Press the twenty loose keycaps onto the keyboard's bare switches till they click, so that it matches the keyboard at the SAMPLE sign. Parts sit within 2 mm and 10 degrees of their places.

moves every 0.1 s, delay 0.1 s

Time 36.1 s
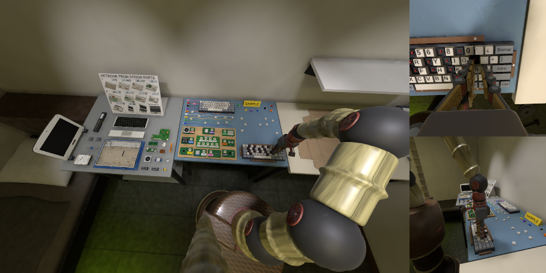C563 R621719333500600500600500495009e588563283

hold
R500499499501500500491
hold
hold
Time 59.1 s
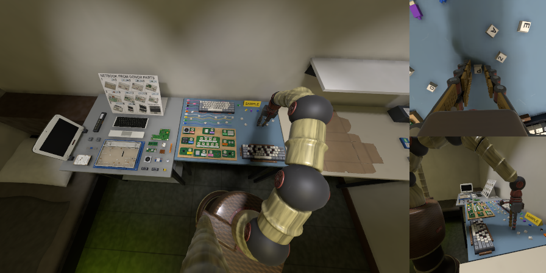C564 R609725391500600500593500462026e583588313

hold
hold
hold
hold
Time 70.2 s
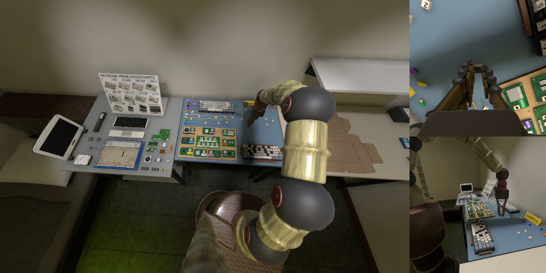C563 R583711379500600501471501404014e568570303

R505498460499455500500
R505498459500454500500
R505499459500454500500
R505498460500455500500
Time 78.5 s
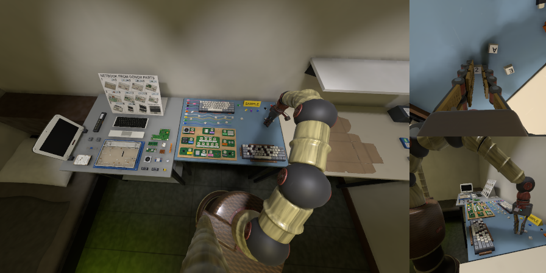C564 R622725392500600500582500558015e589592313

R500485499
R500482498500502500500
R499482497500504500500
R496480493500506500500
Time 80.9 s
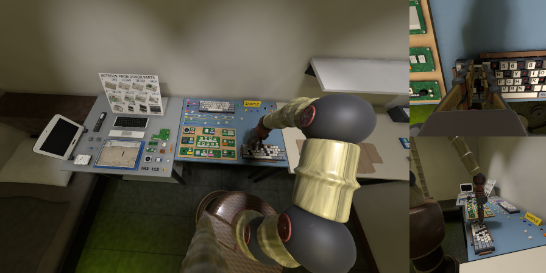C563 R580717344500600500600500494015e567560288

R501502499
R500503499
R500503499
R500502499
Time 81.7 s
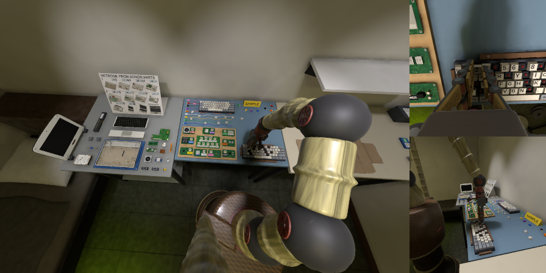C563 R581719344500600500600500494016e567561289

R500499499
hold
R500498499500500500489
R500497499
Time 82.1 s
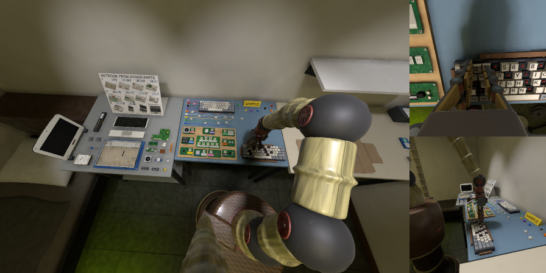C563 R581719344500600500600500494013e567561289

R500496499
R500496499
hold
R501498499500500500493
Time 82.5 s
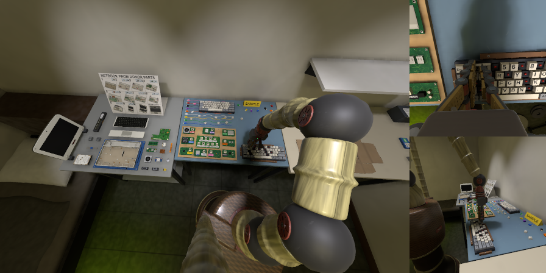C563 R580718345500600500600500494008e567561289

hold
hold
hold
R500499498
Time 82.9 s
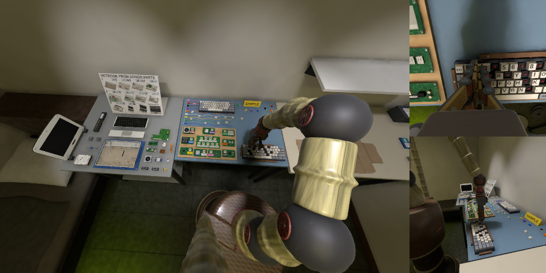C563 R581718345500600500600500494000e567561289

R500503498
R500507499
R500508499
R500509499
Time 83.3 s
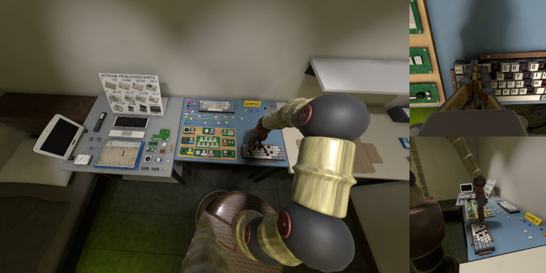C563 R581720345500600500600500494000e568562291

R501509499
hold
hold
R500501499
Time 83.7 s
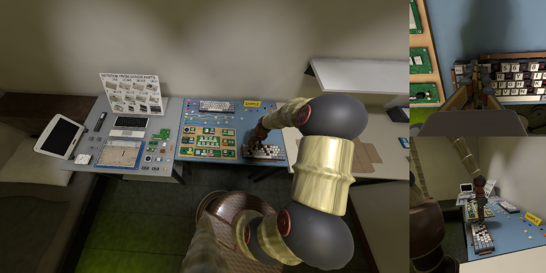C563 R581720346499600500600500494000e568562292

R500494499500500500520
R500489501501499500500
R500486504501498500500
R499486511500496500500
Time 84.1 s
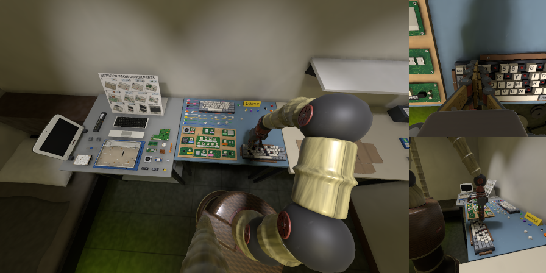C563 R580716346500600500600500496000e567560289

R498486522500494500500
R498490535500493500500
R497494544500492500500
R496497551500492500500
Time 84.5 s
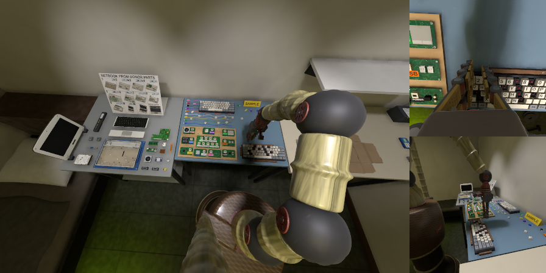C563 R579713360500600499600500506025e566563295

R496497555501492500500
R496498556501492500500
R496498554501491500500
R496499550501491500500
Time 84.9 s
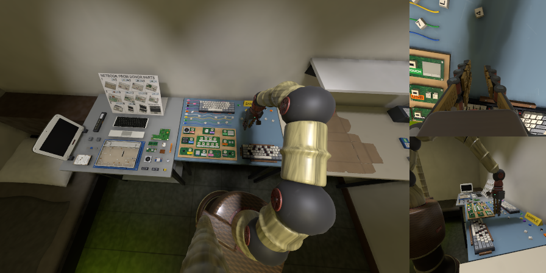C564 R578713384500600499598500518026e565573307

R497500545502492500500
R497503537502492500500
R498506530501493500500
R499510520501494500500
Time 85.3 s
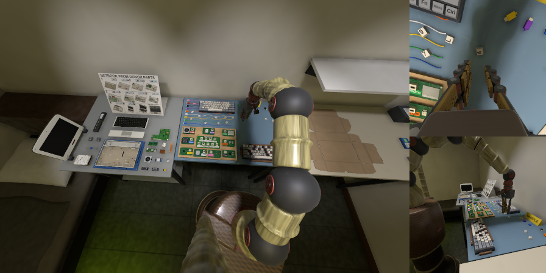C564 R576715401500600499595500530026e565584316

R500513512501494500500
R500511506
R500508501501498500500
R500503499
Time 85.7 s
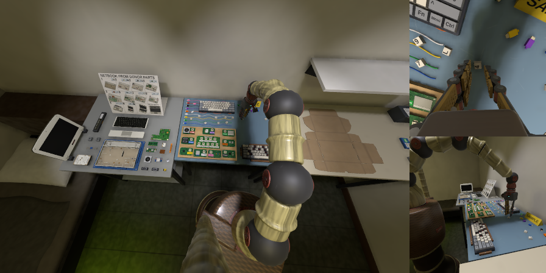C564 R576720405500600499593500536026e565589319

hold
hold
hold
R500502498
R501505498
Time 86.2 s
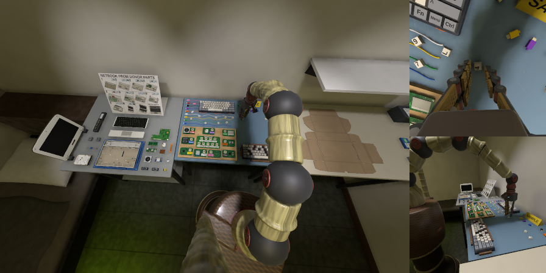C564 R576721405500600500593500536026e565590320

R501507499500499500500
R501506499501499500485
R500505499
R500502498
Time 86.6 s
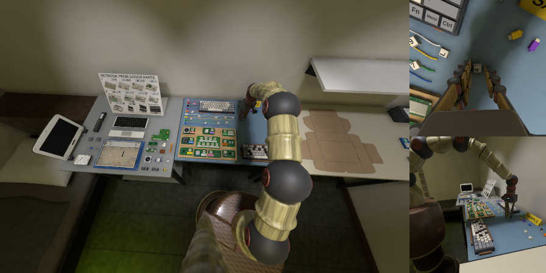C564 R576725405500600500593500537026e565592320

hold
hold
hold
hold
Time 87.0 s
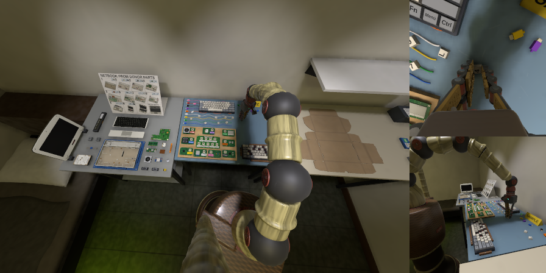C564 R576725405500600500593500537015e565592320

hold
R500498499500500501495
hold
R501498499500500500500
hold
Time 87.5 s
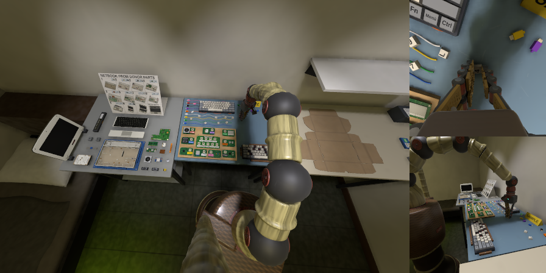C564 R576725405499600500593501537015e565592321

hold
R500492498
R500486498500501500500
R500482498500505500500
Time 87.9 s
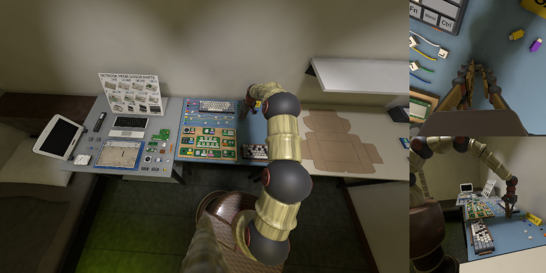C564 R576724405500600500593500536014e565590320

R501483497500510500500
R502481494500516500500
R503479488500522500500
R504480481500527500500
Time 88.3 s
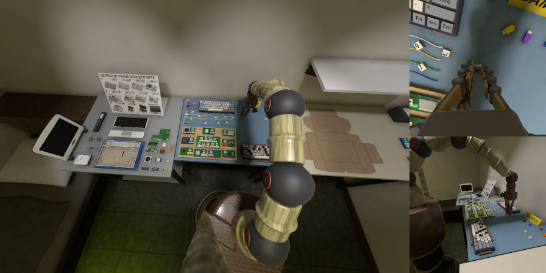C564 R576716403500600500598500519014e565584316

R506486473499531501500
R508492465499533501500
R510495459499534500500
R510497455499534500500
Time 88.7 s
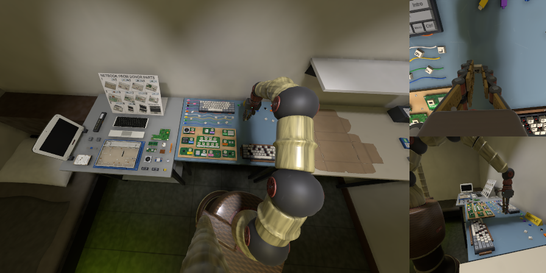C564 R580712389500600500594500466014e566574308

R511498452500535500500
R511498450500536500500
R511498450499536500500
R511499451499535500500
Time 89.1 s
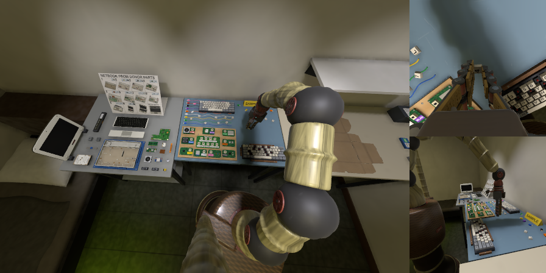C563 R584711371500600501569501428014e568565297

R511500453499534500500
R511501456499532500500
R509502461499530500500
R507505469499526500500
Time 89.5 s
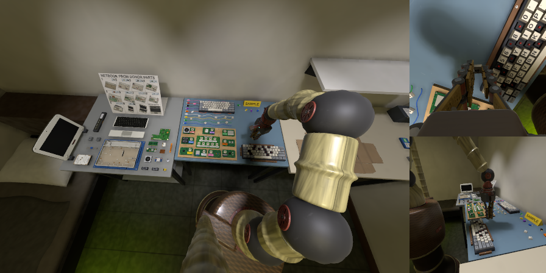C563 R588712352500600501526501403014e570560289

R505508478499522500500
R503509486499516500500
R501506493500510500500
R501502497500505500500
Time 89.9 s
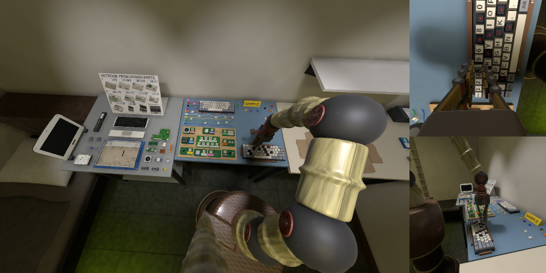C563 R590716344500600500497500400014e572560288

hold
hold
hold
R500500499
R499502499501499500500
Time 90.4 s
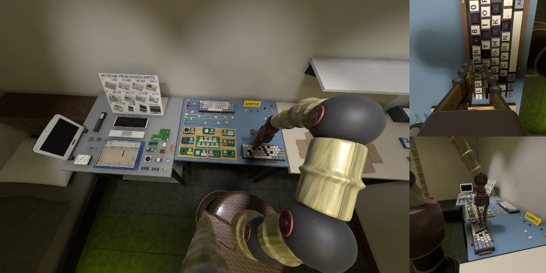C563 R590717344500600500494500400014e572560288

R499503498
R500503498
R501503499
R501502499500500500510
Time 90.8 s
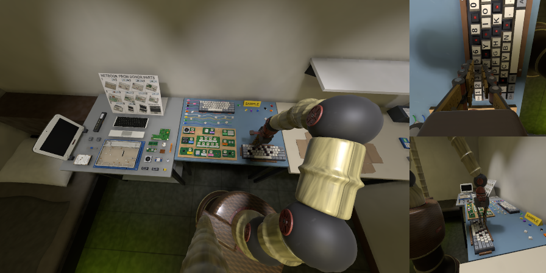C563 R590719344500600500495500400014e572561289

R500499499500500500505
hold
hold
hold
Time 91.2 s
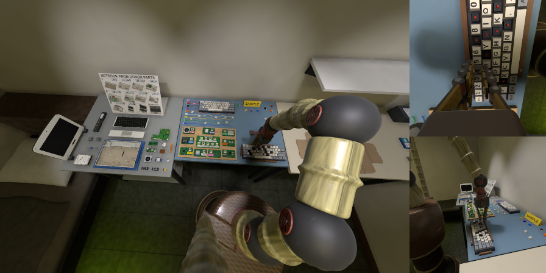C563 R590719344500600500495500400019e572562289

hold
R500499499500500500489
R500497499
R501495499
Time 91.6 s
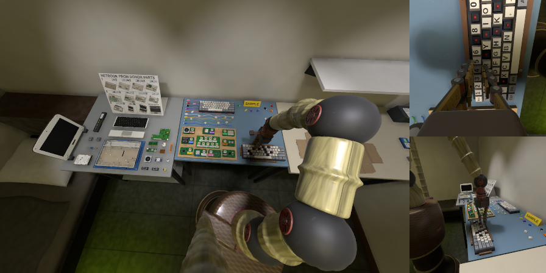C563 R590719344500600500495500400010e572562289

hold
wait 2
R500499499500500500493
hold
R500498499
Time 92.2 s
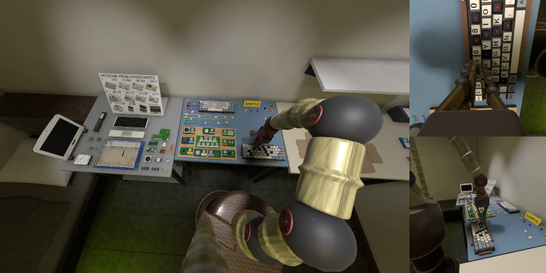C563 R590718344500600500495500400007e572561289

hold
hold
hold
R500501499
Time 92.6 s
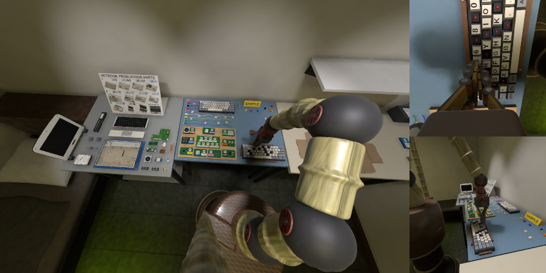C563 R590718344500600500495500400000e572561289

R500505498
R500508498
R501508499
R501509499
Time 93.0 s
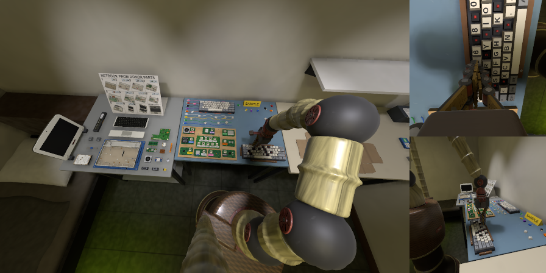C563 R590720344500600500495500400000e573562290

hold
hold
R500502498
R501494499500501500520
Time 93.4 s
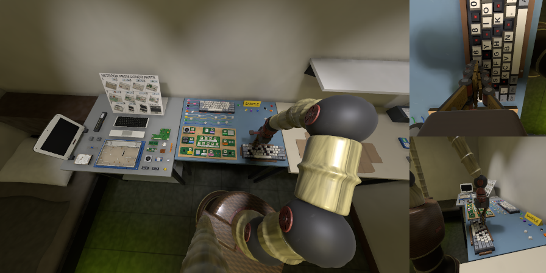C563 R590720345500600500495500400000e573563292

R502489501500502500500
R503486503501505500500
R506485508501508500500
R511485517500511500500
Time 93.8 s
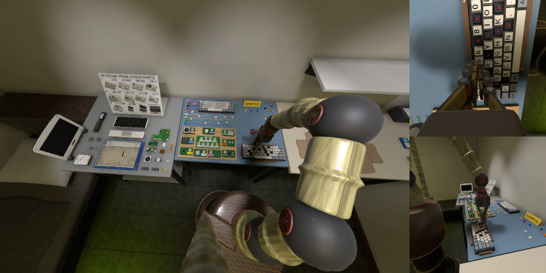C563 R591716345500600500489500401008e572560288

R516490528500514500500
R521495537500516500500
R525497543500516500500
R527497546500517500500
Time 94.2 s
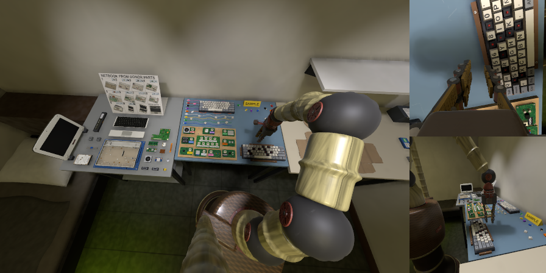C563 R598713359500600500469500405026e576565296

R527497547501518500500
R527498548501518500500
R527498548501518500500
R526498546501518499500
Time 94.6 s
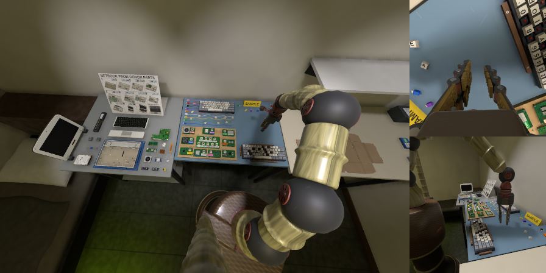C563 R609713380499600499445499417026e582577306

R524499541501517499500
R521500536501517500500
R517504530501516500500
R513507523501515499500
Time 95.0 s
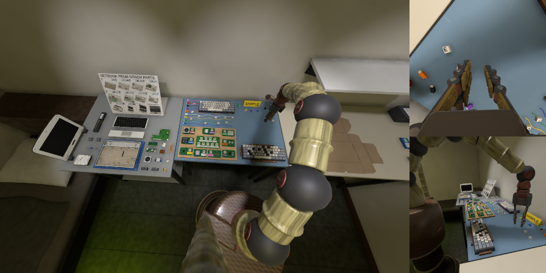C564 R619713397499600499425499434026e587590315

R509512515501513499500
R506513510501511499500
R503511504501508500500
R501507500501505500500
